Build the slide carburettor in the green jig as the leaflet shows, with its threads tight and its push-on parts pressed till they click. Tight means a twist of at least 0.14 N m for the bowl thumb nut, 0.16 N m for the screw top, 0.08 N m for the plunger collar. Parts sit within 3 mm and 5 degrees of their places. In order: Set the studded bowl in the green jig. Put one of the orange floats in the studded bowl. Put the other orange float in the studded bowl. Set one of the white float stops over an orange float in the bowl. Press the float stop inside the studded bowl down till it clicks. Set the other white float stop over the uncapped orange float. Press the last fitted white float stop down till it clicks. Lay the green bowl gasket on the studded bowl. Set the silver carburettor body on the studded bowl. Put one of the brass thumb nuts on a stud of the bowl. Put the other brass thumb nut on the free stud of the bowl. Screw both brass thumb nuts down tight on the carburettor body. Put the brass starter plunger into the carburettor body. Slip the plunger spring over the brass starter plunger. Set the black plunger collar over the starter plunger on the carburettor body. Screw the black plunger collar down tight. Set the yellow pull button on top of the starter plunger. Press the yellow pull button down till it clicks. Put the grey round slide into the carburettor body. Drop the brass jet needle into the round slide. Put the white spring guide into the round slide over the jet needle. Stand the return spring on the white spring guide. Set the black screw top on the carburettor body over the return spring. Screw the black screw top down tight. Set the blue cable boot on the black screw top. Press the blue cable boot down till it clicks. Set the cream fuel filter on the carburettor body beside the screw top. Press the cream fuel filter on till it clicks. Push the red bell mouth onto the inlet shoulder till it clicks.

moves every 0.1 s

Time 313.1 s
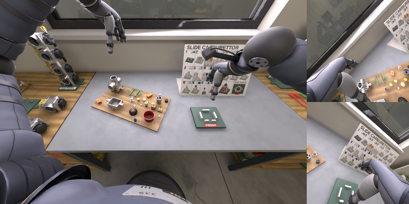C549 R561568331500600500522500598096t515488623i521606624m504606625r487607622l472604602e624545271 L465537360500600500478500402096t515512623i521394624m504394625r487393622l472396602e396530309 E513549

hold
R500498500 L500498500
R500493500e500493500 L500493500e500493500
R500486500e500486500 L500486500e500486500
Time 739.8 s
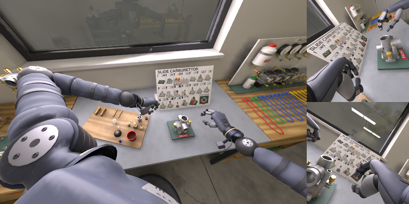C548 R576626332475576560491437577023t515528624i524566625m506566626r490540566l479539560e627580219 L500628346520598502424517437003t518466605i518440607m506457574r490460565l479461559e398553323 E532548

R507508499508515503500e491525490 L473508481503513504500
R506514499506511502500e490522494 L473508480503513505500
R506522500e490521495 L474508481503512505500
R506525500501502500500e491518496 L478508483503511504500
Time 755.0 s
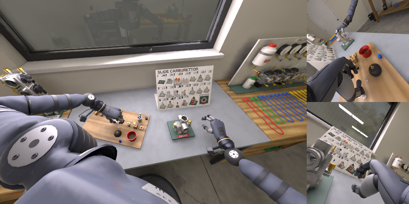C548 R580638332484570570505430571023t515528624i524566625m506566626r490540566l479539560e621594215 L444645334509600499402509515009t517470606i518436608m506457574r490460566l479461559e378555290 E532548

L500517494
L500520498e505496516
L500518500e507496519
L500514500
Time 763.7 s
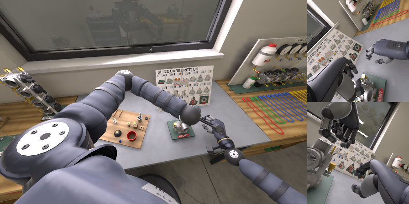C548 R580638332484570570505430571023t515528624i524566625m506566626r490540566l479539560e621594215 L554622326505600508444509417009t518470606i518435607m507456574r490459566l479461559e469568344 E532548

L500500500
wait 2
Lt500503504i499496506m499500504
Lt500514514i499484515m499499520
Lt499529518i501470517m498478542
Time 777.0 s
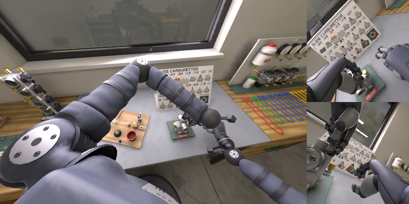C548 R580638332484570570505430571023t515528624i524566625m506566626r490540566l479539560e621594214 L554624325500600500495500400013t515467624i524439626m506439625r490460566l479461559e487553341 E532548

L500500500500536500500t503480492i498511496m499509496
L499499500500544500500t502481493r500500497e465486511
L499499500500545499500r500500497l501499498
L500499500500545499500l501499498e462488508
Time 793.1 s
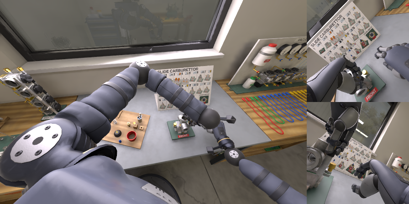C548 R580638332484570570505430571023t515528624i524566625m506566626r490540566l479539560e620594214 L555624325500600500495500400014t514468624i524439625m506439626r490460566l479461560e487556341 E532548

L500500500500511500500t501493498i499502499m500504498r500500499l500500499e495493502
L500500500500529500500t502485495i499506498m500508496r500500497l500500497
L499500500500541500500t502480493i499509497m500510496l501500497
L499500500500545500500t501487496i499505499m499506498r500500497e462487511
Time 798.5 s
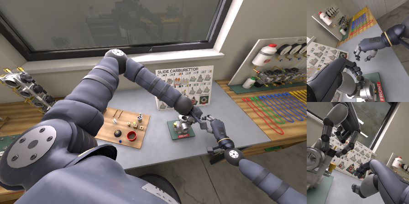C548 R580638332484570570505430571023t515528624i524566625m506566626r490540566l479539560e621594214 L554624325500600500414500449016t516470624i524439625m507438625r491460557l478460552e466548346 E532548

L501500499500460500500i500497500m500498500r500500502l501500502e532511495
L500500500500460501500r499500504l500500503
L500500499500460501500r500501504l500501503
L501501499500463501500r499500505e533510490
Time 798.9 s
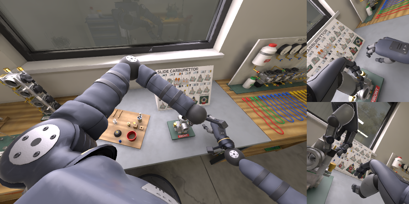C548 R580638332484570570505430571023t515528624i524566625m506566626r490540566l479539560e621594214 L555624325500600500463500407020t516470624i524436625m507436625r490460561l478460555e479553343 E532548

L501501499501476500500r500500504l500500502
L500500499t499501501r500499503l501500502
Lr500500502
Lr500500502l500500502
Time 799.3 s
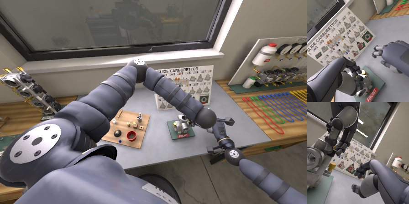C548 R580638332484570570505430571023t515528624i524566625m506566626r490540566l479539560e621594215 L555624325501600501484501401021t515471624i524436625m507436625r490460565l479460557e484554342 E532548

Ll500500502
hold
L500500500499496501500t500494500i500504501m500504501
L500500500499489500500
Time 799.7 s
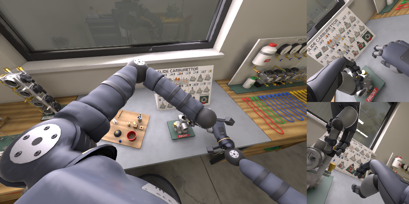C548 R580638332484570570505430571023t515528624i524566625m506566626r490540566l479539560e621594214 L555624325500600500484500401021t515471625i524436625m507436625r490460566l478460559e485555341 E532548

L500500500500489500500t500494500i500505500m500505500
L500500500501497500500t501495499i499503499m500502499
L500500500500511500500t502487496i499505498m499506497r500500497l500500498
L500500500500529500500t503480492i498508496m499509495e479489508
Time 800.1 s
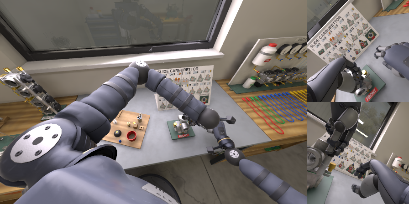C548 R580638332484570570505430571023t515528624i524566625m506566626r490540566l479539560e620594215 L554624325500600500488500401012t515466625i524440625m506439625r490460566l478460559e485555341 E532548

L499499500500541500500t502484494i499507497m499508496r500500497l501500497
L499499501500545500500t501486495i499506498m500507497r500500497
L500499501500545500500t500485494i499507498m500508497r500500497l501499498e461488509
L500499501500546499500t500482493i498509497m500508496r500500497l500500498e464484506
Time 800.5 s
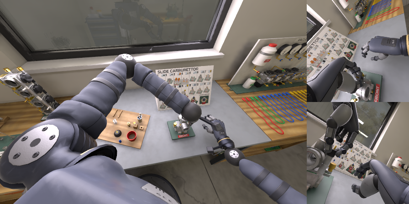C548 R580638332484570570505430571023t515528624i524566625m506566626r490540566l479539560e621594214 L555624325499600500433500426010t516465624i524441625m506440625r490460562l479460556e471550345 E532548

L500499500499546499500t500481493m500509496r500500497l500500498
L499499500499545500500l500500498
L500499501500535500500t499481493r500499497l500499498
L501499501500518499500l500499498
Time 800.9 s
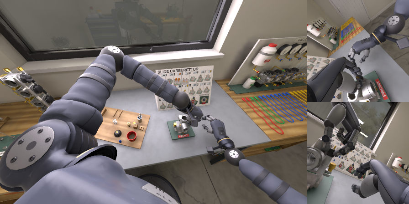C548 R580638332484570570505430571023t515528624i524566625m506566626r490540566l479539560e621594214 L554624325499600500402499479010t516465624i523441625m506440625r490460559l479460553e462544346 E532548

hold
Lt499484494i499506498m499507497r499499499l500499499
Lt499487496i499505499m500506498l500499499
L500499501500498500500t499493498i500502499m500503499
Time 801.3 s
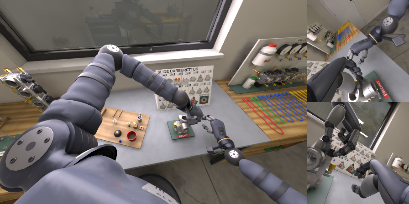C548 R580638332484570570505430571023t515528624i524566625m506566626r490540566l479539560e621594214 L554624325500600500401500483010t515465624i523441625m506440625r490459557l478458551e461543346 E532548

L500499500500495500500t501500500i500501500m501500500r501501500l500501500
L500500500500486500500t500501500i500499500m500499500e504505500
L500500500500473500500t500502500i500497500m500497500
L501500499500464500500t500502500i500497500
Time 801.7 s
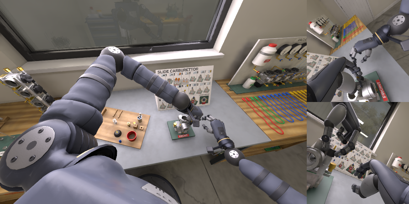C548 R580638332484570570505430571023t515528624i524566625m506566626r490540566l479539560e621594214 L554624325500600500405500469014t516468624i524440625m507438625r491459557l478459551e462546346 E532548

L501500499500461500500e524513498
L500500499500460500500
L500500499500460501500t500501500i500499500r500501502l500500502
L500501499500460501500e535511492
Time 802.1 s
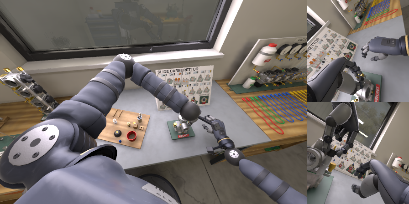C548 R580638332484570570505430571023t515528624i524566625m506566626r490540566l479539560e621594214 L555624325500600500443500418018t515470624i524437625m507436625r491460557l478459552e473552345 E532548

L500501499500460501500t500501500i500499500m500499500r499499504l501502503
L500500499501469501500t500501500i500499500r499500504l501502503
L500500499501484501500l501502503
Lr500500502
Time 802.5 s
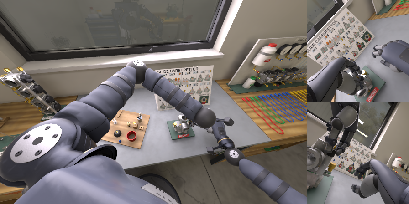C548 R580638332484570570505430571023t515528624i524566625m506566626r490540566l479539560e620594214 L554624325500600500482500402020t515470624i524436625m507435625r490460561l479461555e484556342 E532548

L500500500500500500500r500500502l500500502
Lr500500502
L500500500500496500500t500495500i500504500m500505500r500500503l500499503
L500500500500489500500e508501497
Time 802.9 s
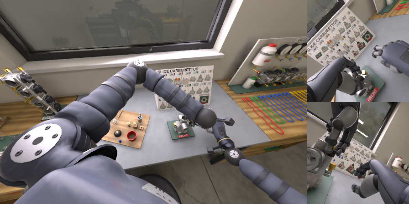C548 R580638332484570570505430571023t515528624i524566625m506566626r490540566l479539560e621594214 L555624325500600500485500401019t515470624i524436625m507436625r490460564l478461558e485556341 E532548

L500500499500489500500t500495500i500504500m500505500
L500500500500496500500t500497499i500501500m500501499
L500501500500511500500t501492497i499503499m499504498r500499498l500500498
L499500500500529500500t502487496i499505498m499506497r500500497l501500497
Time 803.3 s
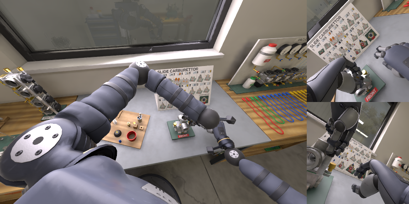C548 R580638332484570570505430571023t515528624i524566625m506566626r490540566l479539560e620594215 L555624325500600500488500401013t515467624i524439625m506439625r490460565l478461559e485556341 E532548

L499500500500541500500t502485495i499506498m499507497e466485512
L499500501499545500500i499506498m500507497r500500497l501499497
L500499501499545500500t500485495i499507498m500508497r500500497e460487509
L500499501500545500500t499483494i499508498l500500498
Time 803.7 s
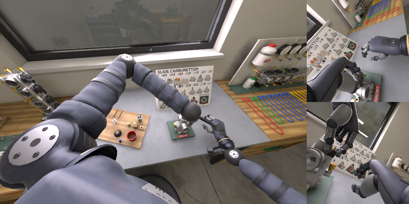C548 R580638332484570570505430571023t515528624i524566625m506566626r490540566l479539560e621594215 L555624325499600500439499421010t517465624i524440625m506440625r490460562l479460556e471551345 E532548

L500500500500546499500t499481493i498508497m500509496r500500497l500500498e468484504
L500500500499546500500i498509497m500509496l500500498
L500499501500535500500i498508497r500499497l500499498
L501499501500517499500
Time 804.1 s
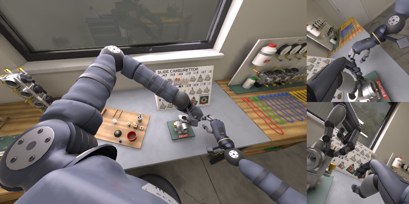C548 R580638332484570570505430571023t515528624i524566625m506566626r490540566l479539560e621594214 L554624325499600500403499474009t516465624i523441625m506440625r490460559l479460553e462544346 E532548

Lt499484495i499507498m500508497l500499498
Lt498487495i499505498m500507497r499499499
Ll500499499
L501500500500499500500t499493498i500503499m500503499
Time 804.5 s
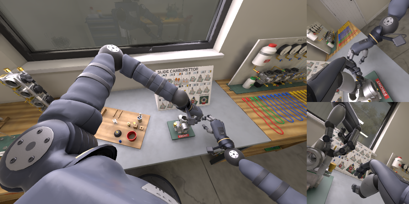C548 R580638332484570570505430571023t515528624i524566625m506566626r490540566l479539560e621594214 L554624325500600500402500483010t516465624i523441625m506440625r490459557l478459551e461543346 E532548

L501500500500496500500t501500500i500500501m500500499r501501501l500500501
L500500500500487500500t500501500i500498500m500498500
L500500500500473500500t500502500i500497500m500497500e509511500
L500500499500463500500t500502499i500496499m500496500
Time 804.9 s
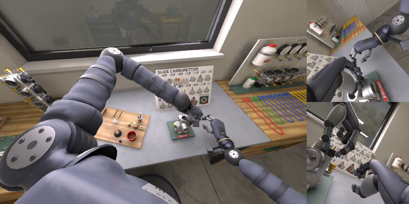C548 R580638332484570570505430571023t515528624i524566625m506566626r490540566l479539560e621594214 L554624325500600500407500463014t516468624i524439625m506439625r491460558l478459552e463546346 E532548

L501500499500460500500
L501500499500460500500i500499500e530513495
L500500499500460500500t500501500r500500502l500500501
L500500499500460500500t499501501i500499501l501502503e535509492
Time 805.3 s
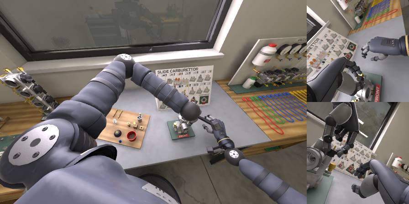C548 R580638332484570570505430571023t515528624i524566625m506566626r490540566l479539560e621594214 L555624325501600500443500418018t516469623i524436625m506436625r491460558l478459552e473552345 E532548

L500501499500460501500r499499504l500501503
L500500500500469501500r499500504l501502505
L500500499500485501500t500501500
Lt500501500r500500502
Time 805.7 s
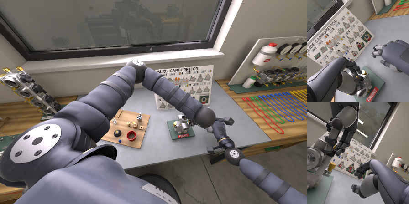C548 R580637332484570570505430571023t515528624i524566625m506566626r490540566l479539560e620594215 L554623325500600500482500402020t515470624i524435626m506436625r490459562l479461557e483555342 E532548

Lr500500502l500500502
L500500500500500500500r500500502
L500500500500496500500t500495500i500506500m501504501r500500502
L500500500500489500500
